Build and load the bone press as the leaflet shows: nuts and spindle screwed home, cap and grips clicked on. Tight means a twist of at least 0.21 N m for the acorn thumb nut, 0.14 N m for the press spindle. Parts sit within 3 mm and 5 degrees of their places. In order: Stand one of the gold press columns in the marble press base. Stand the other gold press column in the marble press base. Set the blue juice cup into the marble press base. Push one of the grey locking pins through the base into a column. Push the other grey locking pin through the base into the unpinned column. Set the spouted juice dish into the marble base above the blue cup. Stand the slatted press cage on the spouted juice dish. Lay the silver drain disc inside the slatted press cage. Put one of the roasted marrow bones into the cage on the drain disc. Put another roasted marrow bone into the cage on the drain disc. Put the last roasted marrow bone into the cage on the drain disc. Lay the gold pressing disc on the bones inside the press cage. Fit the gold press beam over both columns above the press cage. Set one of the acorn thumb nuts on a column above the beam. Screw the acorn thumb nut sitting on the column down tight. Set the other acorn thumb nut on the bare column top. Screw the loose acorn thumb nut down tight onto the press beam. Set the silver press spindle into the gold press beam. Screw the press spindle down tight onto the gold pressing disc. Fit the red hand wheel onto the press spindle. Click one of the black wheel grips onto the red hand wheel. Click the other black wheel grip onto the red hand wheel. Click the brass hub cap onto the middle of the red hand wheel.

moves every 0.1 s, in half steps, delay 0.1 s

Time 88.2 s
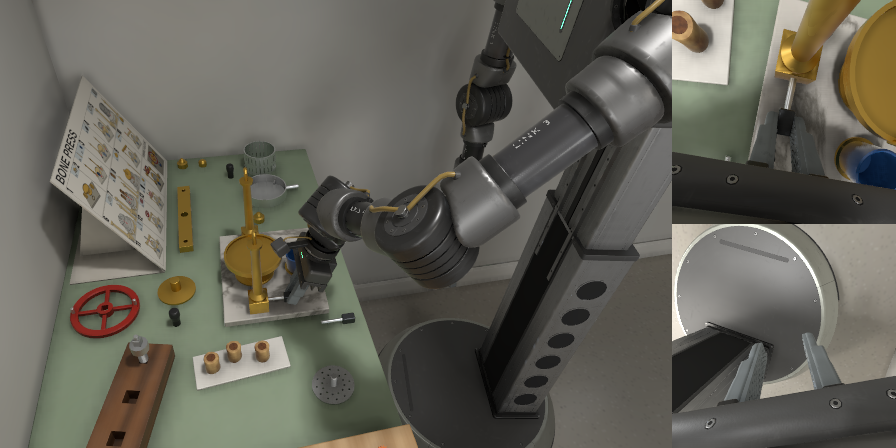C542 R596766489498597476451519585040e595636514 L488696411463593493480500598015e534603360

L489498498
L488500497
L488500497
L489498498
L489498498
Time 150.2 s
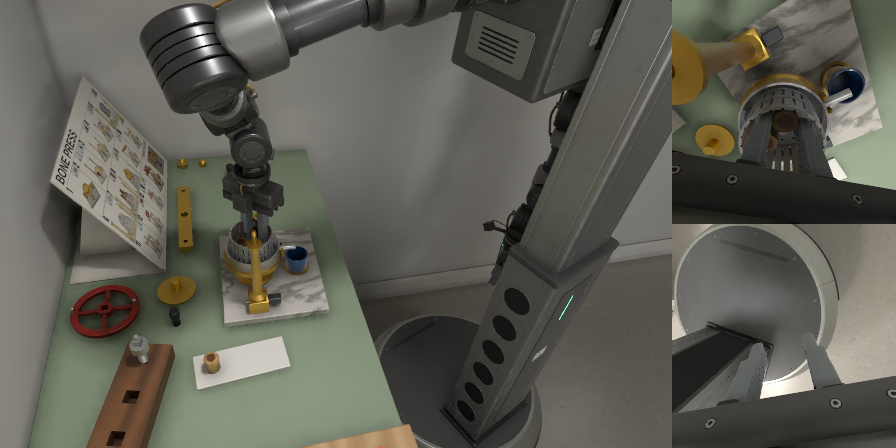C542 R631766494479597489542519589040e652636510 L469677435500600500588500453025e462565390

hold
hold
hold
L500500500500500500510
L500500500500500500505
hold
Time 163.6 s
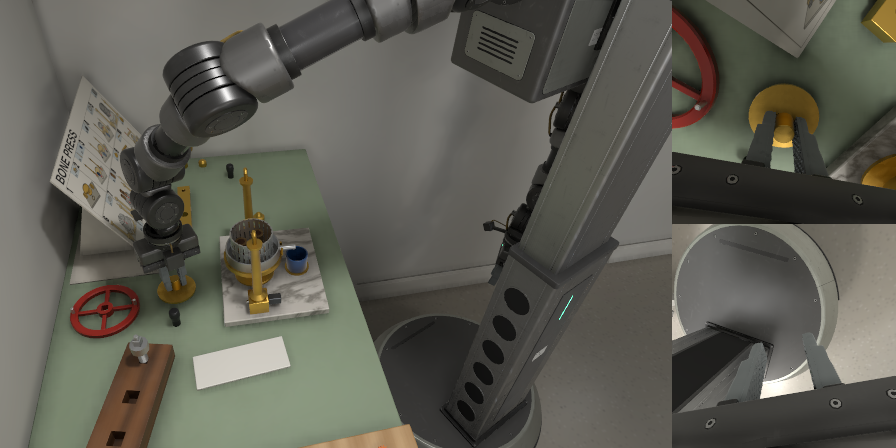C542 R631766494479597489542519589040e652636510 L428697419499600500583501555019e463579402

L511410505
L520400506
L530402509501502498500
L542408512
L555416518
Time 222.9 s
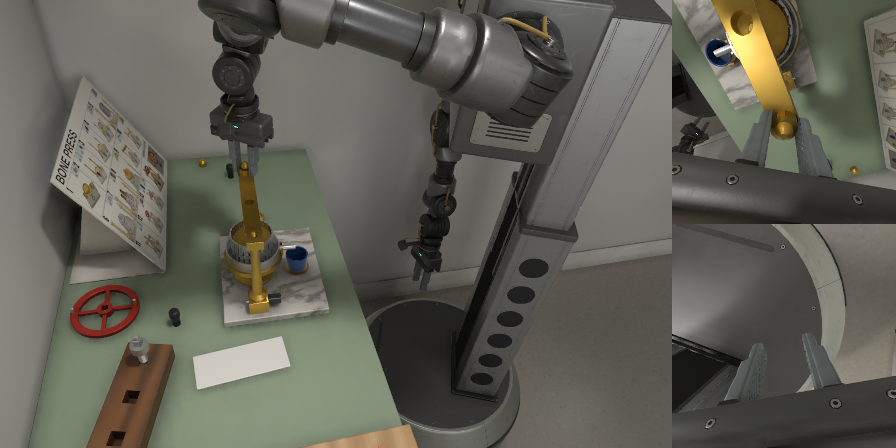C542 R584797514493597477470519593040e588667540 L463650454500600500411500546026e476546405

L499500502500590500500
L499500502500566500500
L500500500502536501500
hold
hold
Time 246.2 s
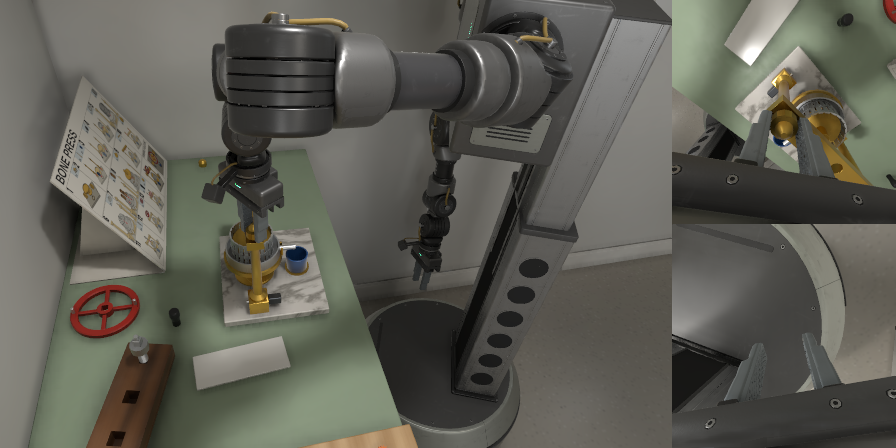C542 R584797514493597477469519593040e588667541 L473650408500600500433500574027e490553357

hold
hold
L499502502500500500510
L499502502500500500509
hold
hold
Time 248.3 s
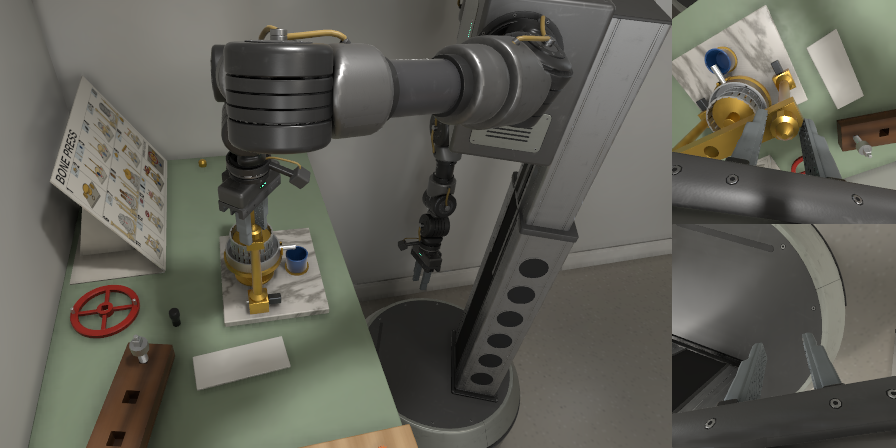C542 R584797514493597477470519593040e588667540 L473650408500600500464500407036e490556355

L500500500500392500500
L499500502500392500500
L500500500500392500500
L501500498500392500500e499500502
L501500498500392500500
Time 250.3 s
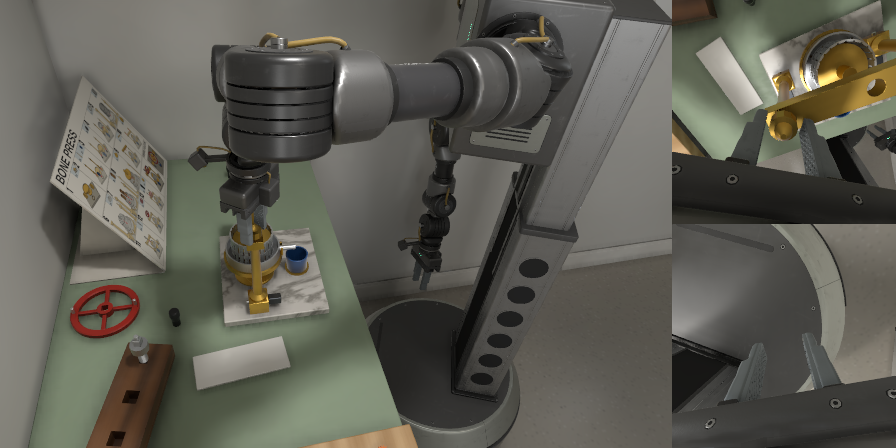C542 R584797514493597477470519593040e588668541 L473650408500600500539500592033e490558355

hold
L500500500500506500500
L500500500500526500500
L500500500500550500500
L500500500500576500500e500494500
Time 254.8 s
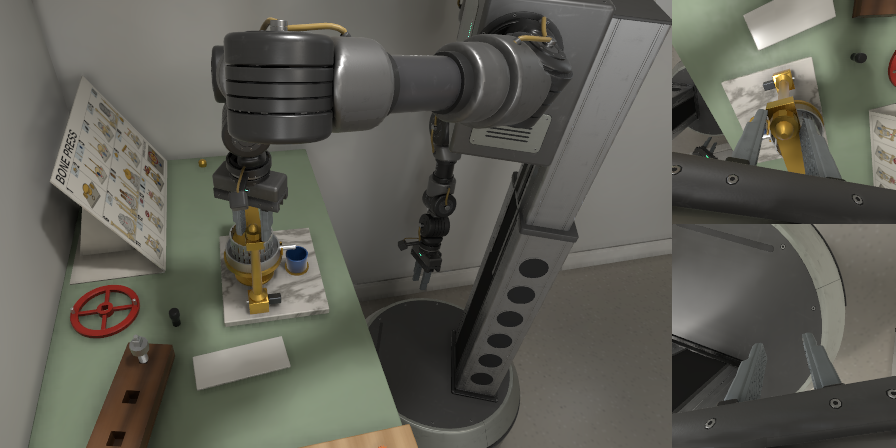C542 R584797514493597477469519593040e588667541 L473650408500600500402500519036e490554356

L500500500500392500500
L500500500500392500500
L500500500500392500500e500502500
L500500500500392500500
L500498500500394500500
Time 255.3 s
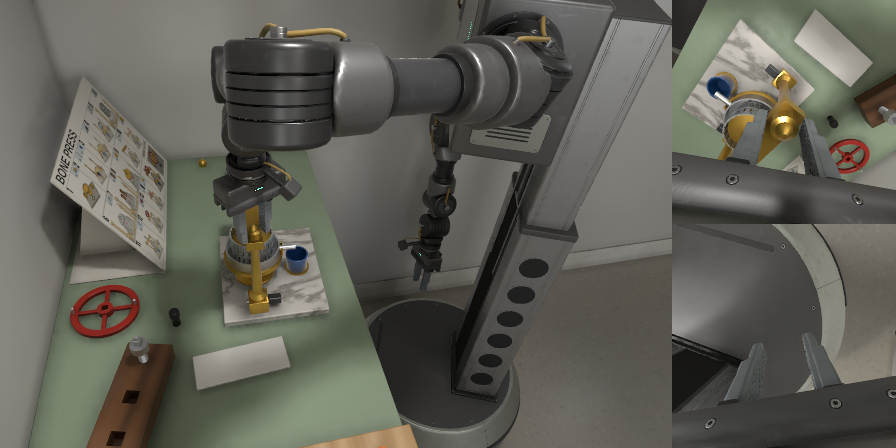C542 R584797514493597477470519593040e588667541 L473651408500600500439500421036e490555356

L500500500500394500500
L500500500500392500500e499500502
L500500500500392500500
L502500501500392500500
L502500501500392500500
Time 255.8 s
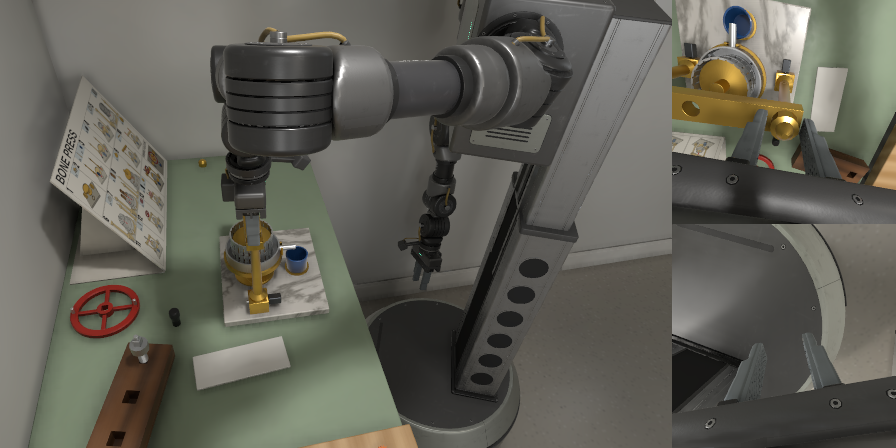C542 R584797514493597477469519593040e588667541 L473650408500600500533500406036e490557355

L500500500500392500500e500502500
L498500499500392500500
L500500500500394500500
L500500500500392500500
L500500500500392500500e500500500
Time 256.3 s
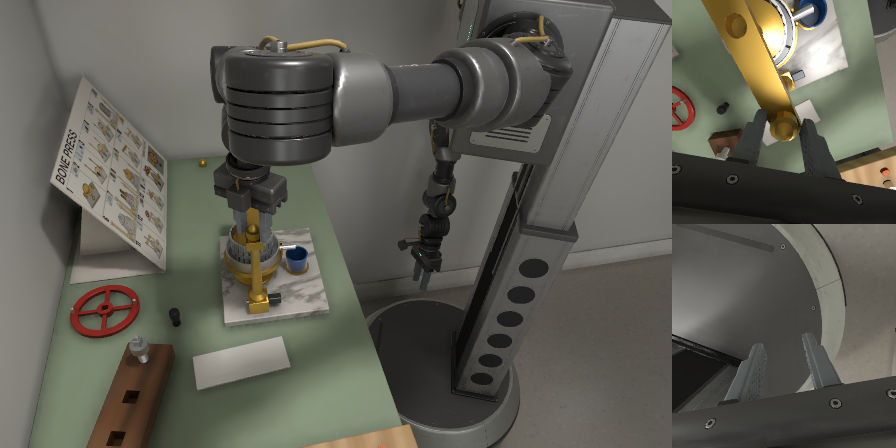C542 R584797514493597477470519593040e588667541 L473651408500600500597500477036e490559355

L500500500500392500500
L502498501500392500500
L502498501500394500500e500500500
L500500500500394500500e500484504
L500500500500404500500
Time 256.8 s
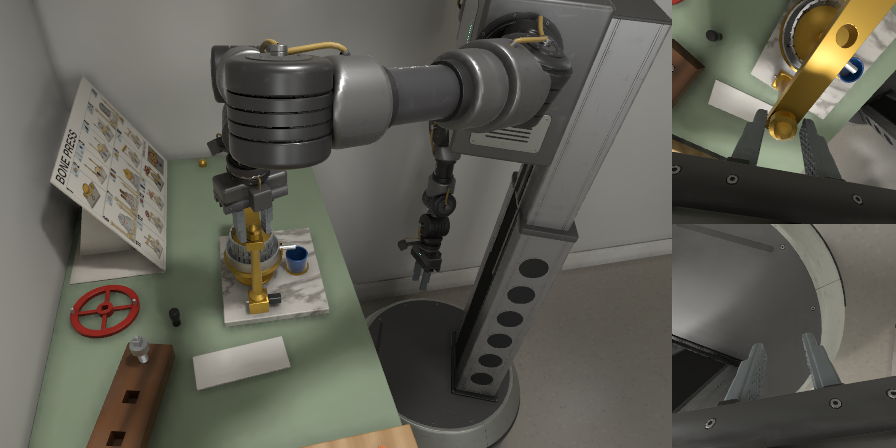C542 R584797514493597477470519593040e588668541 L473650408500600500572500569036e490558355

L500500500500422500500e500494500
L500500500500448500500
L500500500502476501500
hold
hold
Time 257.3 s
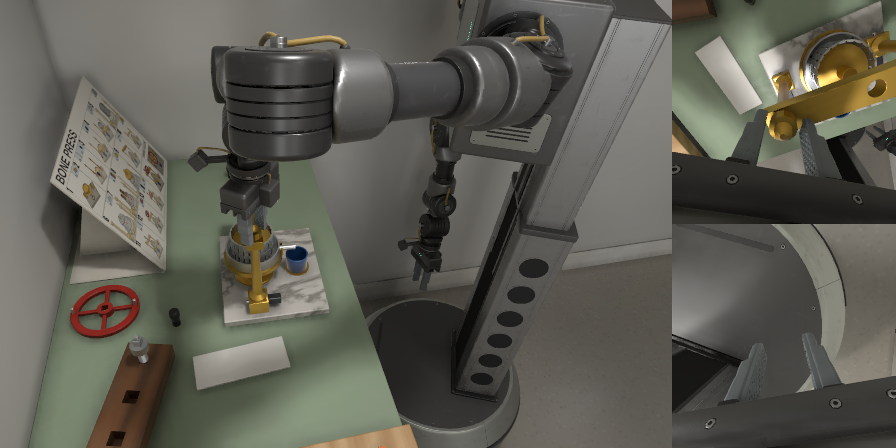C542 R584797514493597477470519593040e588667540 L473651408500600500538500592036e490557355

L499498502500502500464
hold
L500500500
hold
hold
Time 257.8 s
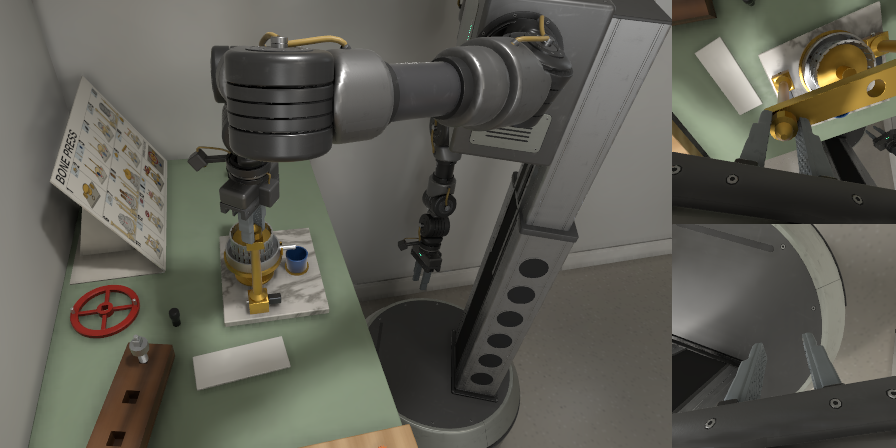C542 R584797514493597477470519593040e588667540 L473650408500600500539500592026e490557355

hold
L500500500500512500500
L500500500500536500500
L500500500498564499500
L502500501500588500500e500494504
L500500500499602502500
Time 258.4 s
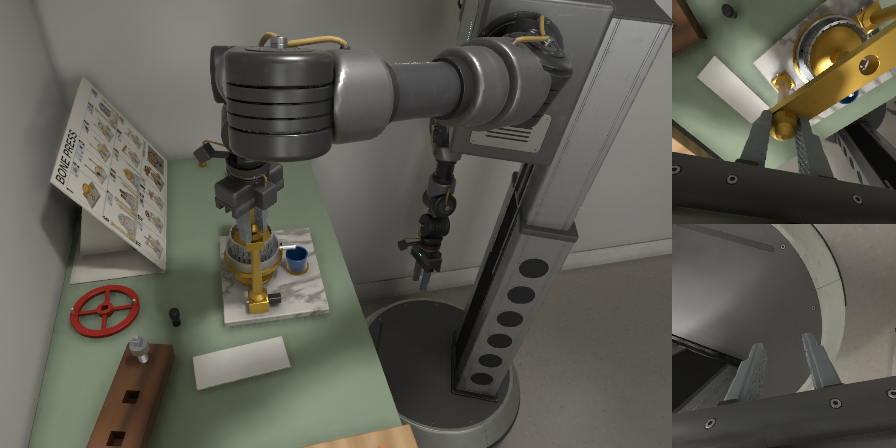C542 R584797514493597477470519593040e588667541 L473650408500600500574500567026e490557355

L500500500499608502500
L500500500499608502500e499496502
L500500500499608502500
L500500500499608502500e498490506
L500500500499608502500
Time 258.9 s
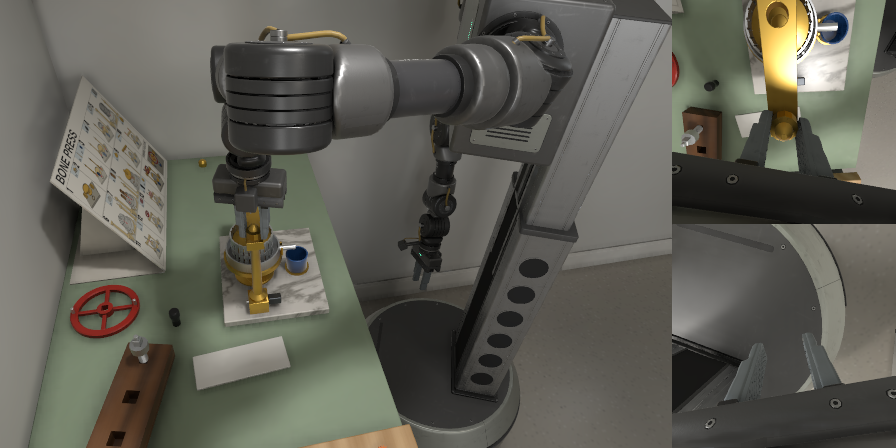C542 R584797514493597477470519593040e588667540 L473650408500600500596500473026e490555356

L500500500499608502500
L500500500500608500500e501494498
L500500500500606500500
L500500500502606501500
L500500500502608501500e502492501
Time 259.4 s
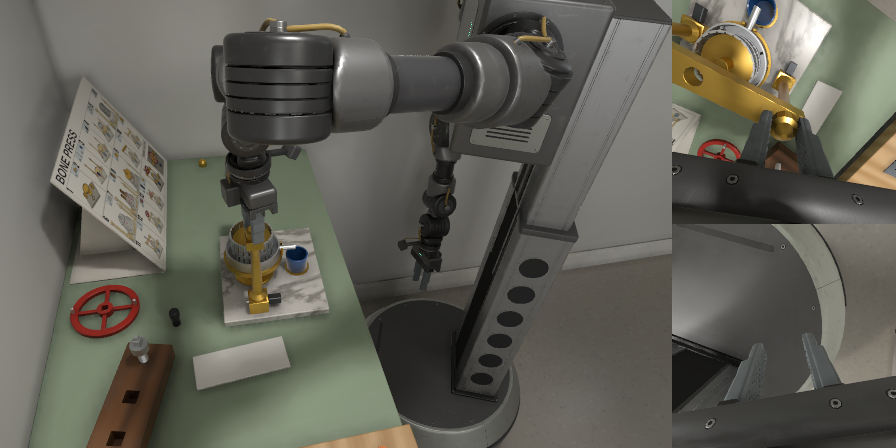C542 R584797514493597477469519593040e588667541 L473650408500600500530500405026e490554356

L499500502502608501500
L499500502502606501500
L499500502500608500500
L499500502500608500500e501492503
L499500502500606500500
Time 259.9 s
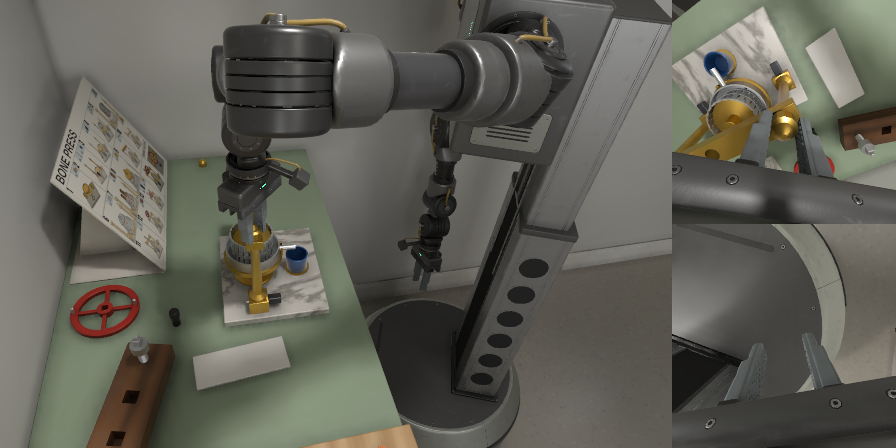C542 R584797514493597477470519593040e588667541 L473651408500600500436500423026e490552357

L501500503500608500500
L500500500500608500500e500510496
L500502500502606501500
L500502500500608500500
L500502500500608500500
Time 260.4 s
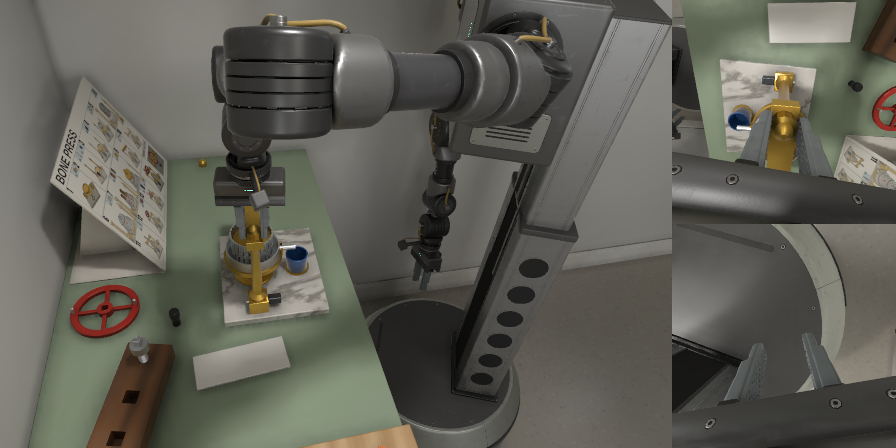C542 R584797514493597477469519593040e588667541 L473651408500600500400500502026e490553357

L500502500500608500500
L500502500500596500500
L500502500500576500500e500492504
L500500500500552500500
L502500501500524500500
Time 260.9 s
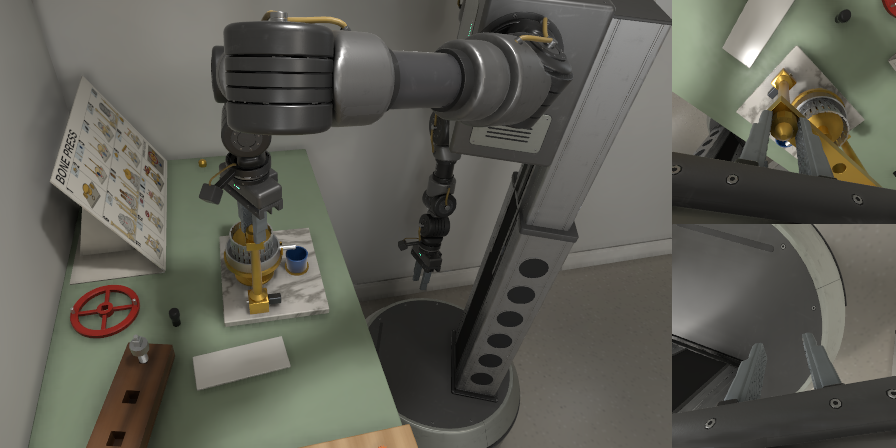C542 R584797514493597477470519593040e588668541 L473651408500600500438500579026e490552357

hold
hold
L500500500500500500510
hold
hold
hold
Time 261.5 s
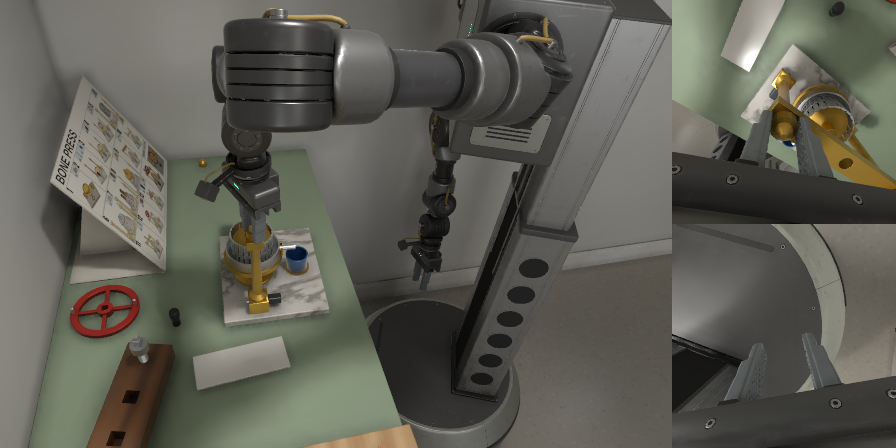C542 R584797514493597477470519593040e588668541 L473651408500600500440500580034e490552357

L500500500500496500500
L500500500500474500500
L500500500500450500500
L500500500500424500500
L500500500502402501500e501504498
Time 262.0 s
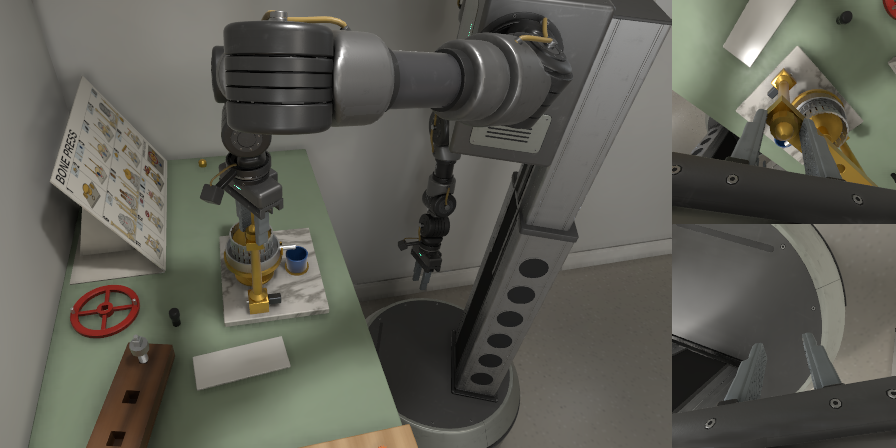C542 R584797514493597477470519593040e588668541 L473651408500600500422500562036e490553357

L500500500502394501500
L502500501500394500500
L502500501500394500500
L499500502500394500500e499500502
L500500500500392500500
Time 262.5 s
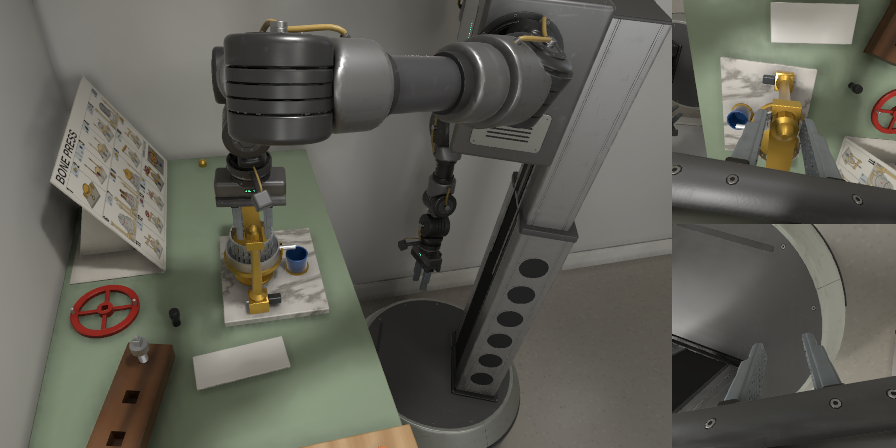C542 R584797514493597477470519593040e588667541 L473651408500600500402500479036e490555356

L500500500500392500500
L501500498500392500500
L500500500500392500500
L500500500500392500500e500502500
L500500500500392500500
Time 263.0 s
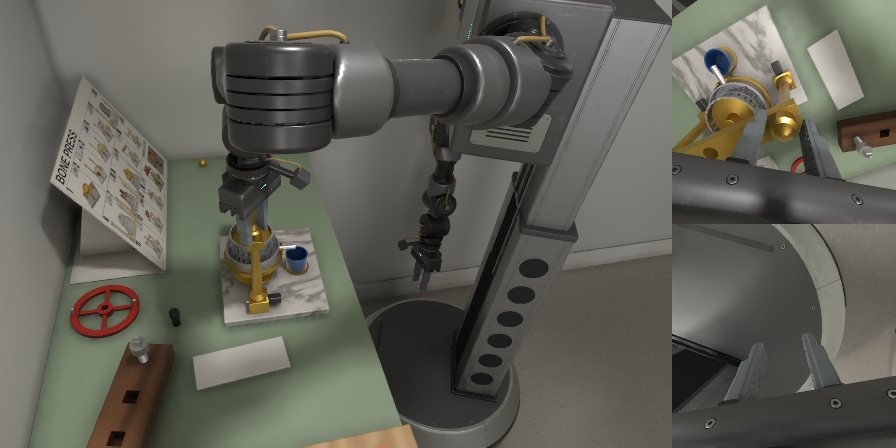C542 R584797514493597477470519593040e588667541 L473651408500600500474500403036e490556356

L499500502500392500500
L500500500500392500500e500502500
L500500500500392500500
L500500500500392500500
L500500500500392500500
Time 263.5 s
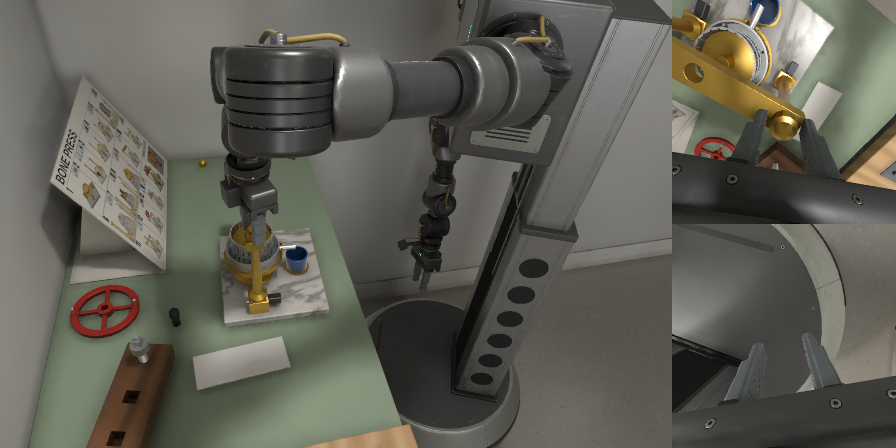C542 R584797514493597477470519593040e588667541 L473651408500600500567500426036e490558355

L500500500500392500500e500500500
L500500500500392500500
L502500501500394500500
L500500500500394500500
L500500500500392500500e500504496
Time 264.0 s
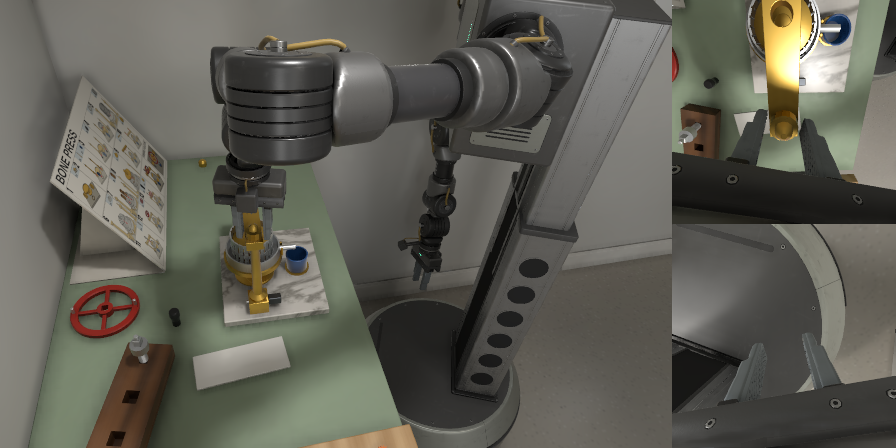C542 R584797514493597477470519593040e588667541 L473651408500600500600500507036e490559355

L500500500500392500500
L500500500500396500500
L500500500500414500500e500502500
L500500500500434500500
L502500501500462500500
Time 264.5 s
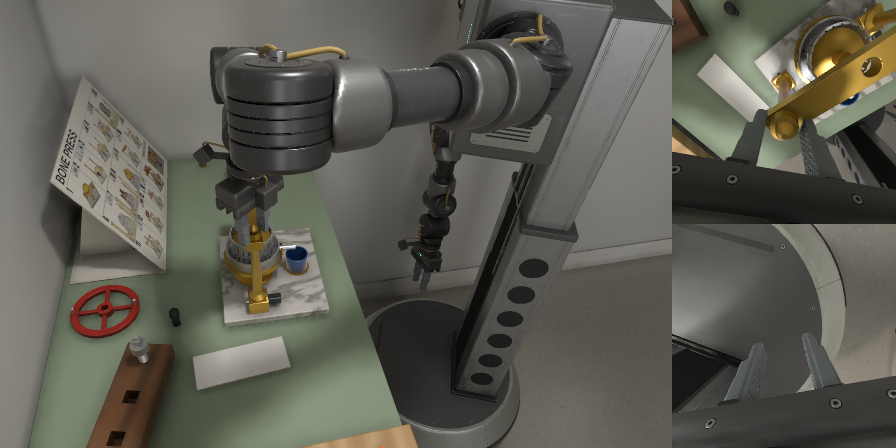C542 R584797514493597477470519593040e588667541 L473651408500600500554500584036e490560354

hold
hold
L500500500500502500464
hold
hold
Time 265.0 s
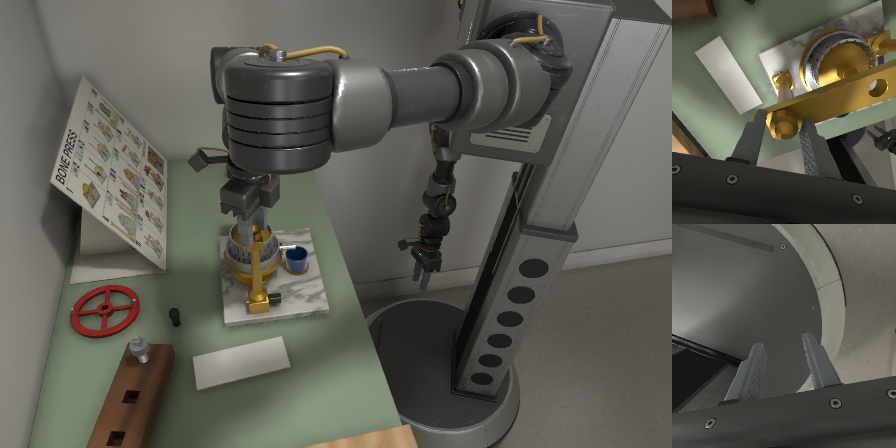C542 R584797514493597477470519593040e588667541 L473651408500600500539500592036e490560354

hold
hold
hold
L500500500500504500500
L500500500500522500500
L500500500500546500500
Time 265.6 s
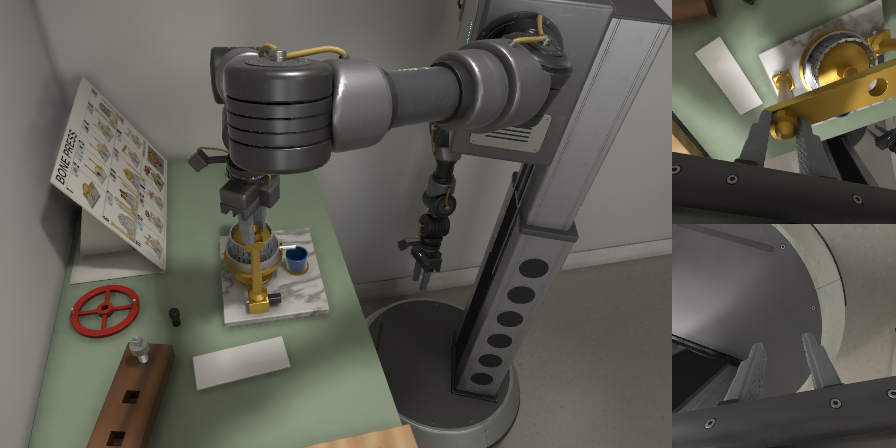C542 R584797514493597477470519593040e588667541 L473651408500600500540500591027e490560354

L500500500500572500500
L500500500500592500500e500490504
L500500500500600500500
L499500502500602500500
L499500502500602500500
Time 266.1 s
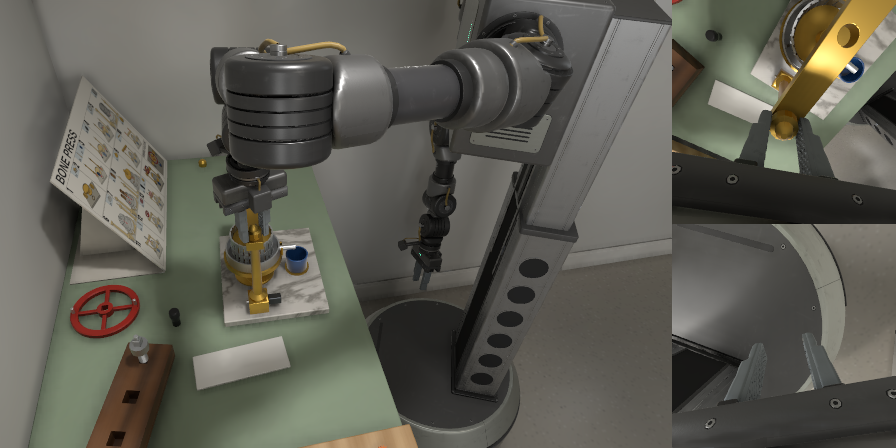C542 R584797514493597477470519593040e588667541 L473651408500600500593500537027e490559355

L500500500500602500500e500496500
L502500501500602500500
L502500501500602500500e500490504
L502500501500602500500
L502500501500602500500
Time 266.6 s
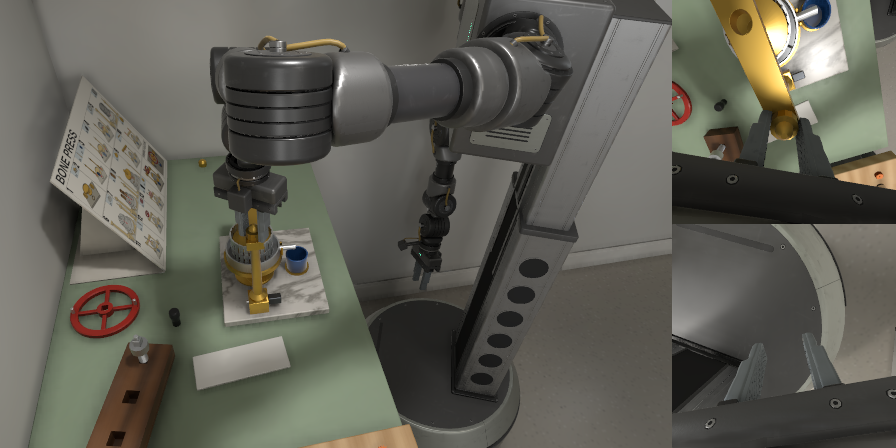C542 R584797514493597477470519593040e588667541 L473651408500600500584500446027e490557355

L500500500500602500500
L500500500500602500500e501494498
L502500501500602500500
L502500501500602500500
L500500500500604500500e501494498
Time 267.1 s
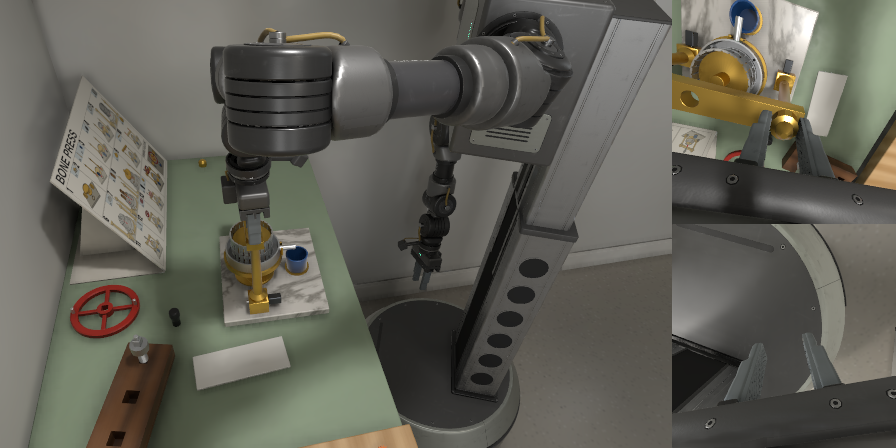C542 R584797514493597477470519593040e588667541 L473651408500600500506500400027e490556356

L500500500500602500500
L500500500500602500500
L501500498500598500500e501494503
L501500498500582500500
L501500498500566500500
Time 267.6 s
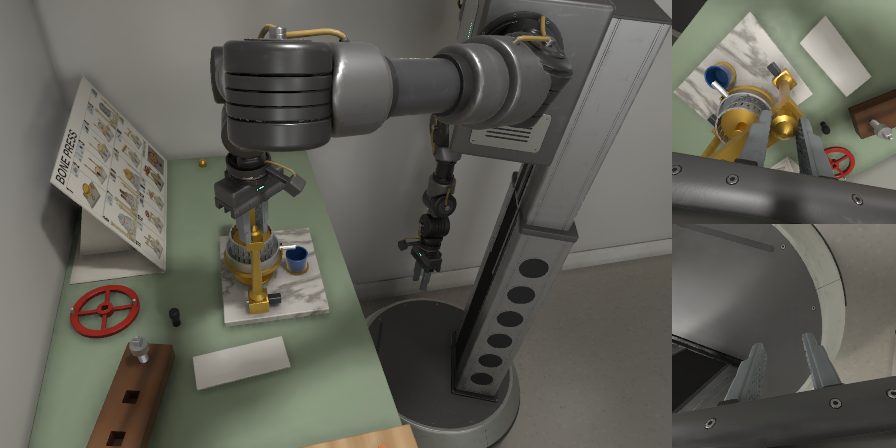C542 R584797514493597477470519593040e588667541 L473651408500600500429500430027e490555356

L501500498500558500500
L501500498500556500500
L501500498500556500500e500492504
L501500498500556500500
L501500498500558500500
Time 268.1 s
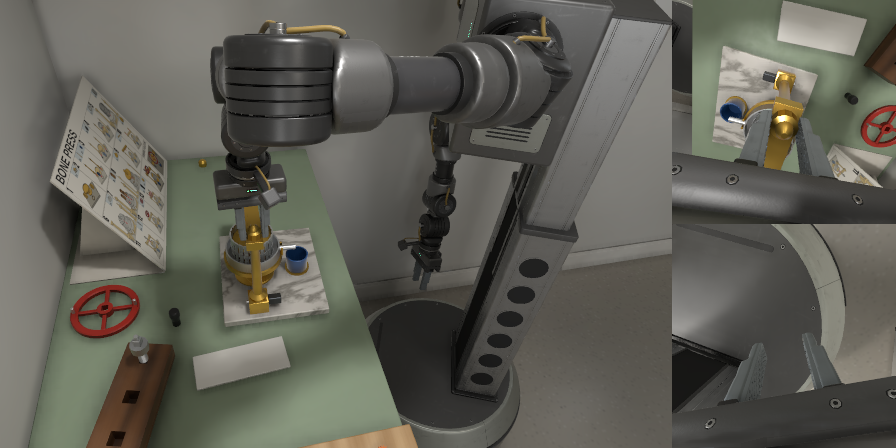C542 R584797514493597477470519593040e588667541 L473651408500600500402500478027e490554356

L500500500500558500500
L502500501500558500500
L501500503500554500500
L501500503500534500500
hold
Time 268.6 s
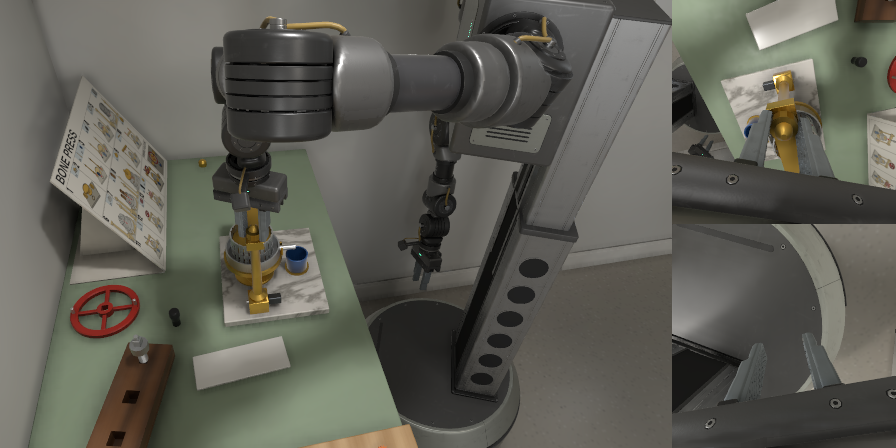C542 R584797514493597477469519593040e588667541 L473651408500600500404500529027e490554357

hold
L502500501500520500500
L502500501500536500500
L500500500500530500500
L500500500
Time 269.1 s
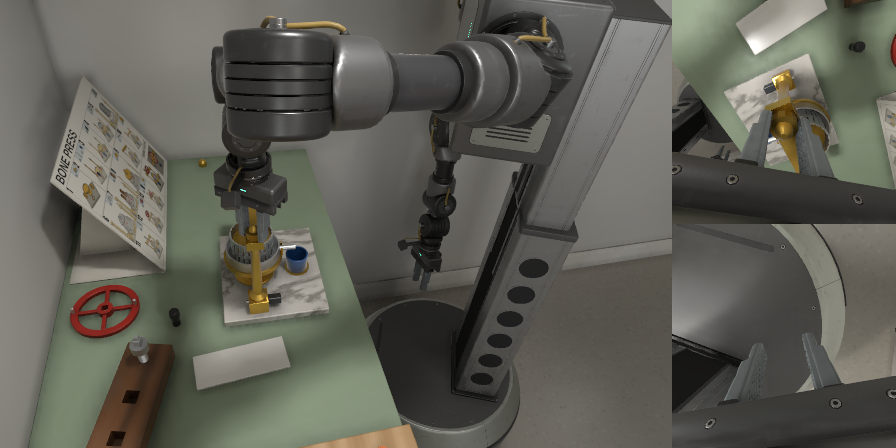C542 R584797514493597477470519593040e588667541 L473651408500600500412500548026e490554357

hold
hold
L500500500500502500510
hold
hold
hold
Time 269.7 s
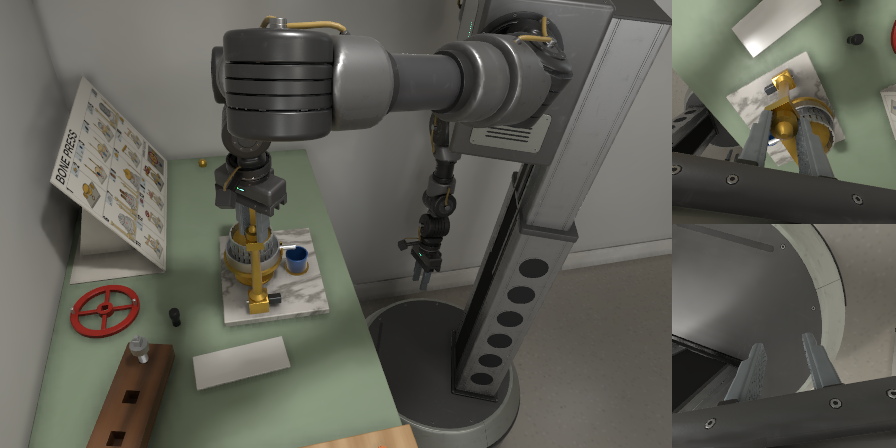C542 R584797514493597477470519593040e588667541 L473651408500600500413500550036e490554357

hold
hold
L500478500e506480499
L498454499500496500500e512464496
L493436496500482500500
L484434488500466500514
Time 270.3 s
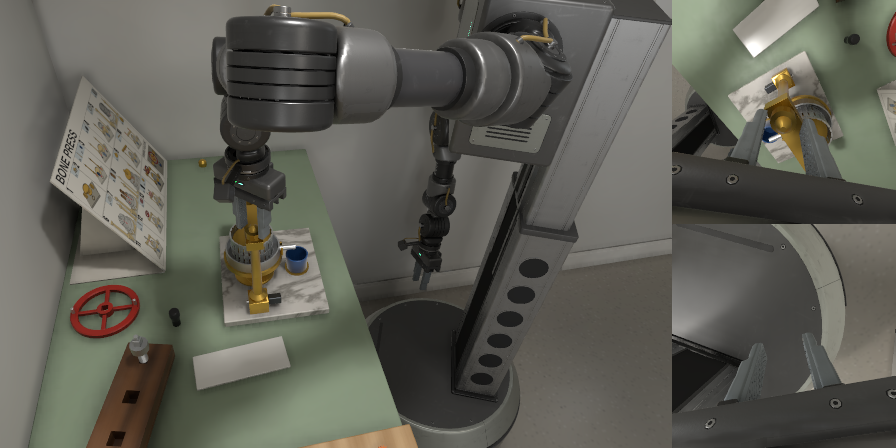C542 R584797514493597477470519593040e588667541 L472645407500600500412500548036e492548356

L463460472500448500500
L447494457500432500500
L438520452500424500500
L437530453500422500500e496522495
L442538454500422500500e493524500
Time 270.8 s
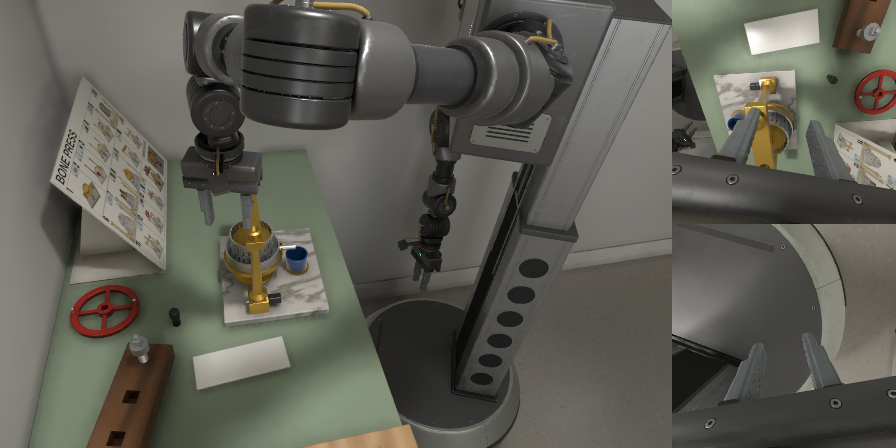C542 R584797514493597477470519593040e588667541 L460640398500600500400500493050e494550352

L444540458500424500500
L445544456499424502500
L446544459499424502500
L446546459499424502500
L446548459499424502500
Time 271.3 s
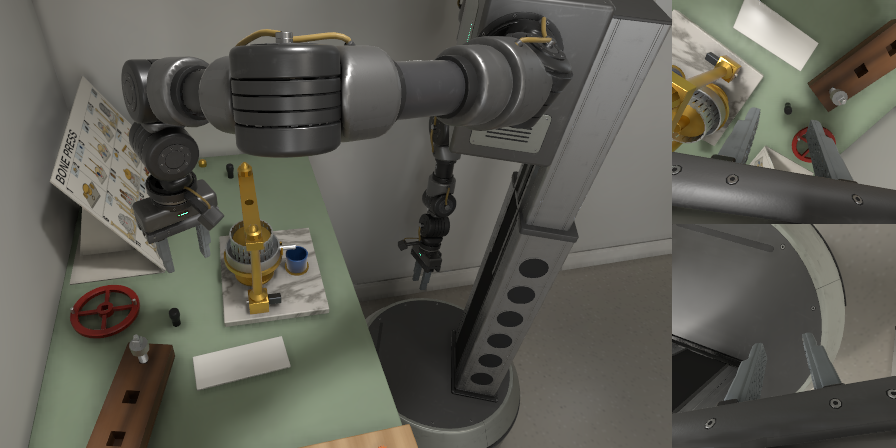C542 R584797514493597477470519593040e588668541 L447650388500600500424500435050e491557353

L447548460499424502500
L448550462499424502500
L450550463499426502500
L453548466501432503500
L463542472499448502500
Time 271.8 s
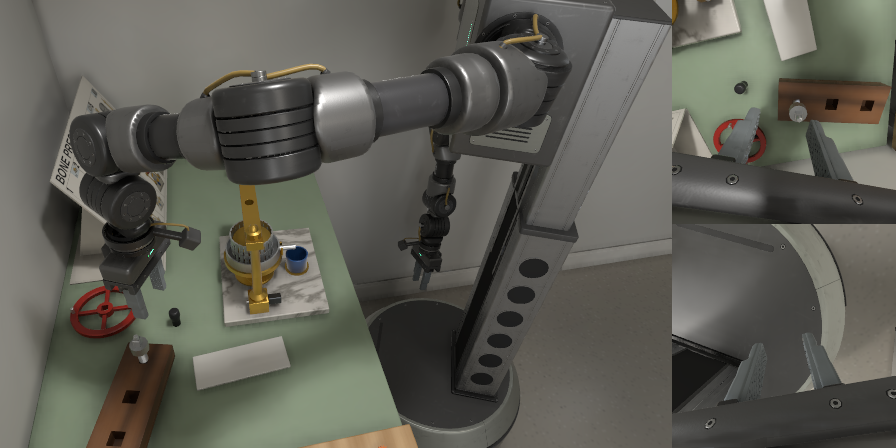C542 R584797514493597477470519593040e588668541 L432664376500600500492500400050e485571361

L472534480499468502500
L485520490499486502500
hold
L500500500500500500500
hold
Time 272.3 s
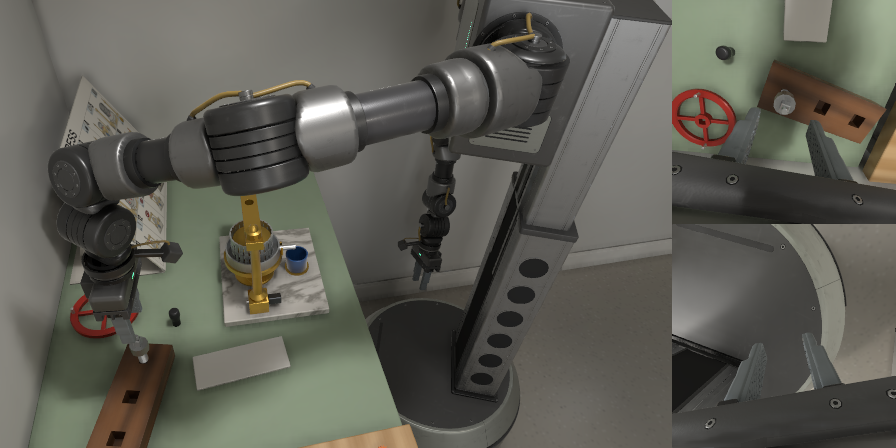C542 R584797514493597477470519593040e588668541 L427670372500600500513500401050e483576365

hold
L500516500500498500500
L500532500499496502500
L500540500
L500540500500498500500
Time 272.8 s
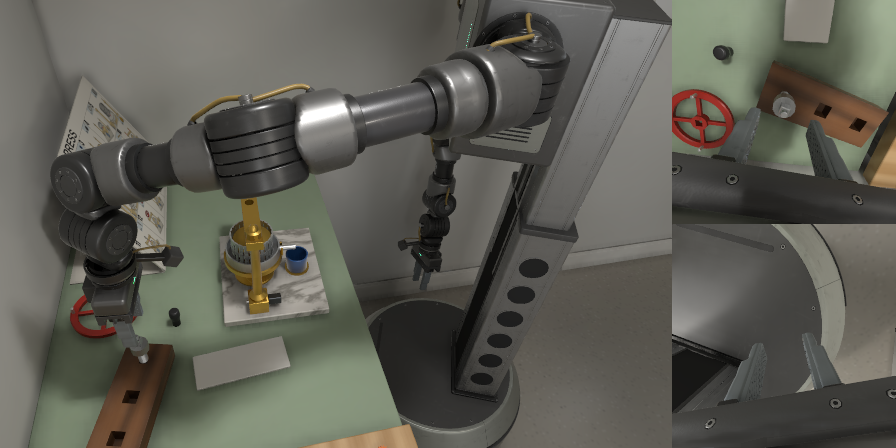C542 R584797514493597477470519593040e588668541 L427674372500600500515500401050e482579366

L501542498
L500540500
L499534502
L500526500
L500514500
